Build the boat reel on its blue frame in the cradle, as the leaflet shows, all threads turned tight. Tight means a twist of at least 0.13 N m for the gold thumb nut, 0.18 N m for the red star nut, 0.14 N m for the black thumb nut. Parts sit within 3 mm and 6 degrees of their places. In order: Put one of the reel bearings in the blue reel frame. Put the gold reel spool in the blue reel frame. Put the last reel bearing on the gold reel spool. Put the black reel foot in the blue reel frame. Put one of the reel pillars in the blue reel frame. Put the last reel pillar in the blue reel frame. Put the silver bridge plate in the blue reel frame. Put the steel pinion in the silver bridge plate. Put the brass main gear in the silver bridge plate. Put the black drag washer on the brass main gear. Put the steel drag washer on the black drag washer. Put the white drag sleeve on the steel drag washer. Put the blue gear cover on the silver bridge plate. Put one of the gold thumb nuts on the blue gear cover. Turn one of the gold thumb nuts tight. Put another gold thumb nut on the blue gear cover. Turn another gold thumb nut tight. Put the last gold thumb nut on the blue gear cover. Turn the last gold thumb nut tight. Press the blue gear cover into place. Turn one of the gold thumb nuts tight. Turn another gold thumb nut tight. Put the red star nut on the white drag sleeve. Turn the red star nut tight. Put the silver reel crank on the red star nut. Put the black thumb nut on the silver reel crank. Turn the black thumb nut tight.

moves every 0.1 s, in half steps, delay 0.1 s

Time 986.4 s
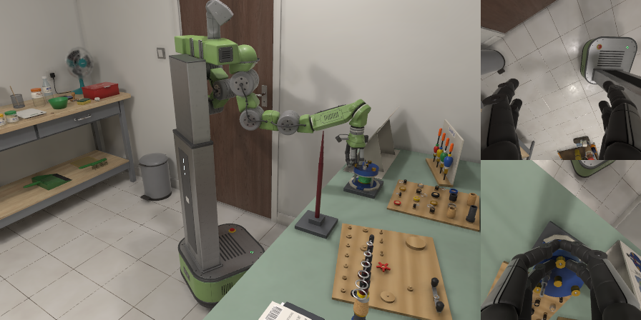C524 R622670615500600500502500600000t518492646i518505646m482515646r482484647e549626635 L412671791500600500547500412126t518574647i518426647m482426647r482574647e456631733

R498498508500538500500
R498498504500516500500t500502499i500497498
hold
hold
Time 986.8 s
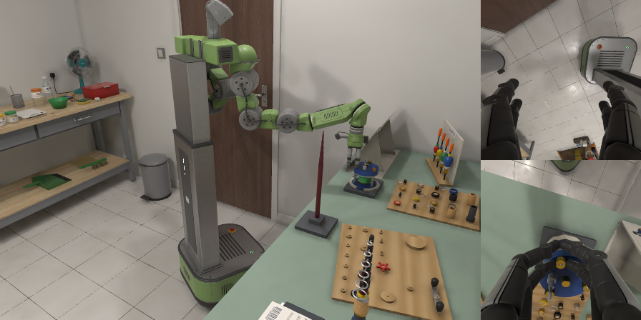C524 R622670616500600500530500595000t518492646i518505646m482515646r482484647e549624636 L412671791500600500547500412126t518574647i518426647m482426647r482574647e456631733

Ri500497499
Rt500499500i500501500m500498499r500504499
Rt500493501i500508501m500501500r500500499
Rt500490501i500512501m500503501r500498500
hold
Rt500495500m500503500r500499500
